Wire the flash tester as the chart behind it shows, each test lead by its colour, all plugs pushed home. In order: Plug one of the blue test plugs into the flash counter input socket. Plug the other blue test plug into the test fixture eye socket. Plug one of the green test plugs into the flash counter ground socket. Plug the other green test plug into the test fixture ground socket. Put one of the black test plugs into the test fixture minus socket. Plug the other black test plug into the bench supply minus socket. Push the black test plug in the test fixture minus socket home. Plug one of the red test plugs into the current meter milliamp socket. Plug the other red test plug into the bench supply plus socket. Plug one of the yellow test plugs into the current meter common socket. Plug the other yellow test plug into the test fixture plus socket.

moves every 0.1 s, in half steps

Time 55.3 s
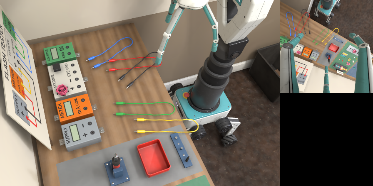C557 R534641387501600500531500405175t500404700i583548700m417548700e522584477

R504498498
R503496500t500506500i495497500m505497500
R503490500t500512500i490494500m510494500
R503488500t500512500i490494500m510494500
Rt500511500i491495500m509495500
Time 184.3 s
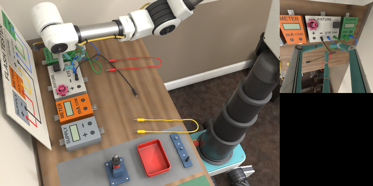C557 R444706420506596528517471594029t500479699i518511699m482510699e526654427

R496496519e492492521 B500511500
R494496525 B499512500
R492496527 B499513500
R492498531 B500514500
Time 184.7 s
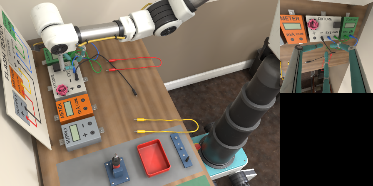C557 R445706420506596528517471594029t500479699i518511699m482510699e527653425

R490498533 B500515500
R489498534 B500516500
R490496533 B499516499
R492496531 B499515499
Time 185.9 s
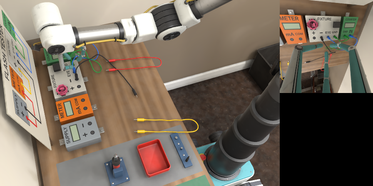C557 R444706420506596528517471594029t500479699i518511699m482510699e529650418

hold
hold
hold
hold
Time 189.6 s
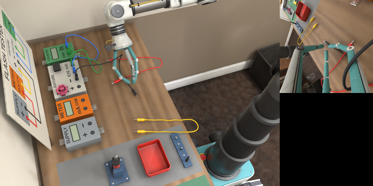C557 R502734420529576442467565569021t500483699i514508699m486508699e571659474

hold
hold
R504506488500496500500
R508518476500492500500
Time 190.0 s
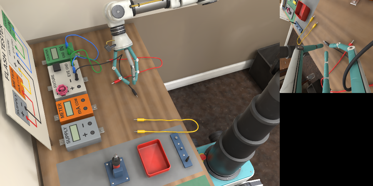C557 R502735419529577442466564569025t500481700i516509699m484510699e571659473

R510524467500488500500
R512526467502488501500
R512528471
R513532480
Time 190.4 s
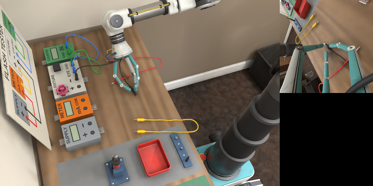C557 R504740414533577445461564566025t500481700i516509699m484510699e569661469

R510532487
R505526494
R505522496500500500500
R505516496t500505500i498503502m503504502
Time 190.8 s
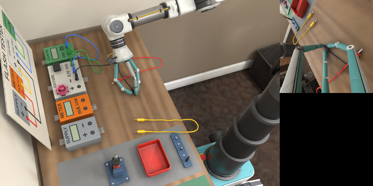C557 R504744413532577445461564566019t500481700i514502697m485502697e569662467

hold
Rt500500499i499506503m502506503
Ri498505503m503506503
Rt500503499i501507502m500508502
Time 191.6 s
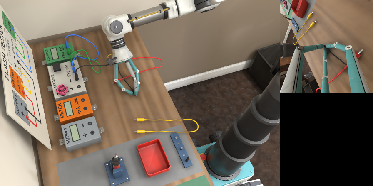C557 R504744412532576444461564566012t500484699i510500697m489500697e568662467

R508500499
R506492499
R506486499
R504478501t500505499i493500499m506501499
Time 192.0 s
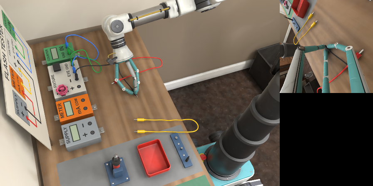C557 R505743412533577445461564566010t500489698i510503698m489503698e569662468

R504468501m507499498
R503470500t500503500
R504480498i492498498
Rm508498498
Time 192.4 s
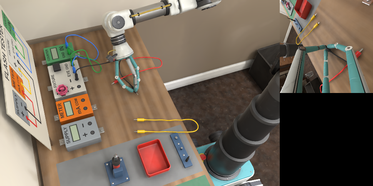C557 R505739413532577445461564566009t500491698i510504699m489504698e570661469

Rt500503499i491497497
hold
hold
R494482488503510502500
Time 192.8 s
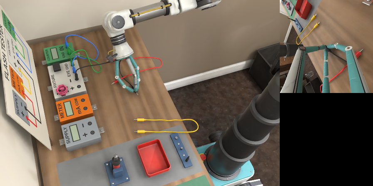C557 R505739412532577445462564566008t500491698i510504699m489504699e570661470

R485464476508524503500
R480450467511542506500
R478448463514556505500
R473452455511564506500
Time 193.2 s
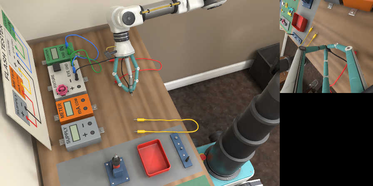C557 R499731407515582444480558579008t500491698i510504699m489504699e576662472

R468458449508568506500
R465468444504570508500
R461478441501570508500
R461488441497570508500
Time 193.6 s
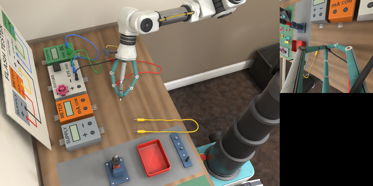C557 R491726397487583446513555582008t500491698i510504699m489504699e586668467

R461494438494570508500
R461496438490570510500
R459498437487568510500
R461500438483568512500
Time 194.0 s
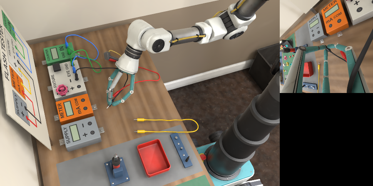C557 R481726386460578452543562565008t500491698i510504699m489504699e596678449

R458502439482566514500
R460504443480562513500e558528321
R461508448480554513500e549514304
R468524459486538509500e527500333
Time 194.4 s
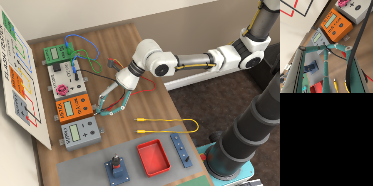C557 R472726377439569461558573537008t500491698i510504699m489504699e606684418

R474540471492522507500e505496396
R484540485
R492530494
R500516500
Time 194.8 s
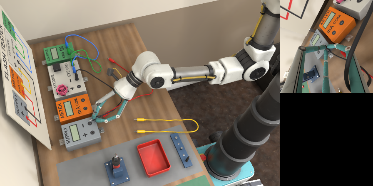C557 R468732374435566464558575532008t500491698i510503698m489503699e607683405

hold
Ri492498498
hold
hold
R506508499t500502499i493499498m508499498
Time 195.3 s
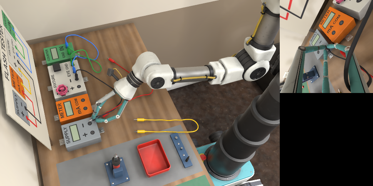C557 R468733374434566464558575532008t500490698i510502698m489502698e607683405

R509510502t500498500i498502499m503502499
R512514504t500493502i504506501m497506501
R514514505t500493501i506508501m495507501
Rt500495501i506511502m495506501
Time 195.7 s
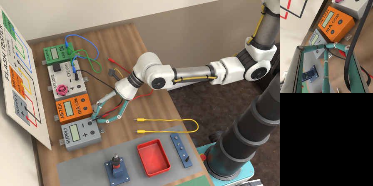C557 R470734375434566464558575532016t500483699i511501697m487507699e608683405

R507508500i503507502m502500500
Rt500501500i501501501m504498500
Rt500501500i501500500
Rm504498500
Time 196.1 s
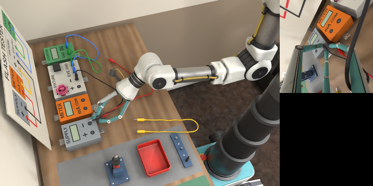C557 R470734375434566464558575532022t500479700i515509700m488507699e609683405

Rm504498500
Rm504498500
Rt500508498i492495498m506496498
Rt500509497i490494497m506496497
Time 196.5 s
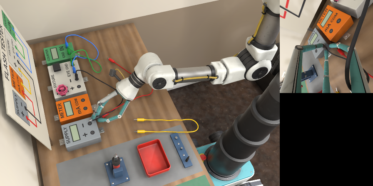C557 R470735375434566464558575532018t500479700i514509699m493505699e609683405

Rm506496497
R503494500t500509498i496497499m506495497
R503486500t500510498i495497499m508494497
R503480500t500511498i494496498m509494496
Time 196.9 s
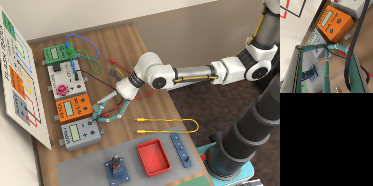C557 R470734375435566464558575532011t500482699i509505698m494505699e609683405

R502476497503498500500t500511497i491495497m511492495
R501470496514494495500t500511497i489494496m512491495
R496464495528488489500t500512496i488493495m513490494
R492464491543480482500t500513495i487492494m514489493e432496481
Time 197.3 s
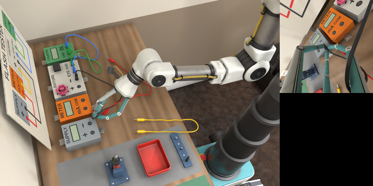C557 R470729375438571467559570540008t500485699i508505698m496505698e606683404

R488466489554474475500t500515496i485492494m515489493e410492467
R485468486557468470500t500515495i484491493m516488492e389486472
R484470485558466469500e376482482
R482472484556462465500e367472491
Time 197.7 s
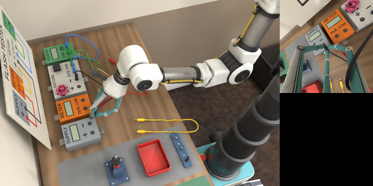C557 R468725374456588484557541571007t500486698i508505697m497505698e588681399

R480474483553462462500
R479476482548460459500
R478480479545460456500
R481484478539460457500
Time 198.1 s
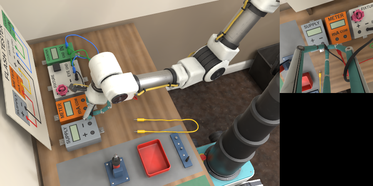C557 R466722372481598507542502591007t500486698i508505697m497505698e563673395

R483488480533464460500
R486492482526470465500
R489494484519476472500
R496494489510486483500
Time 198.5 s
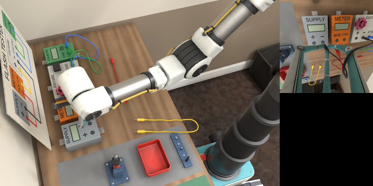C557 R464721370502597523520477595007t500486698i508505697m497505698e546661389

hold
R501496498501498498500
hold
hold
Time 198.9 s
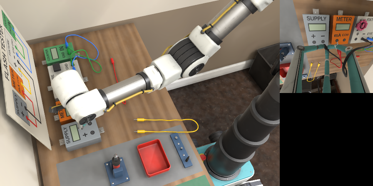C557 R464721370505597525517475595007t500486698i508505697m497505698e544658388

R504498498
hold
hold
hold
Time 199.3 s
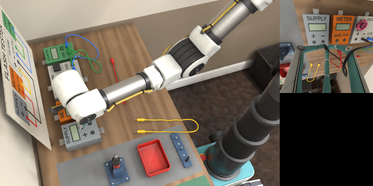C557 R464721370505597525517475595007t500486698i508505697m497505698e544658388

R504508495508500509500
R508516493515500516500
R508520493514500515500
R505516496
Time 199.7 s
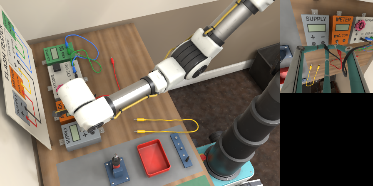C557 R464724369498595530519470594007t500486698i508505697m497505698e547661387

R503514500
R503510500
R501506498
R501504498
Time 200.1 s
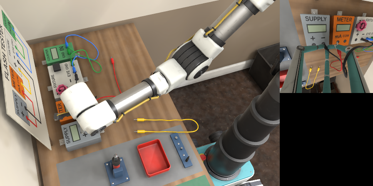C557 R464726369497595531519470593007t500486698i508505697m497505698e547661387

R501502498
R503502500
hold
hold
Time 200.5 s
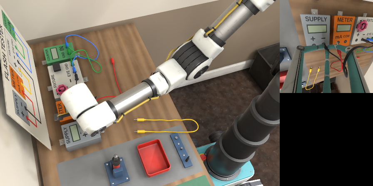C557 R464727369497595531519470593007t500486698i508505697m497505698e547661387

hold
hold
R503506500
R503512500
